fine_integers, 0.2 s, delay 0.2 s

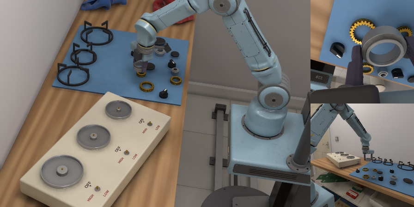R 553 -95 110, 2 0 -100, 64 -77 1, 53. Base. Camera 424 1482 1252, 3 -77 -64, -99 -12 9
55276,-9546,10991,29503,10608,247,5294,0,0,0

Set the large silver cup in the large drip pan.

59278,133,12120,29176,11438,224,4847,1,19,0
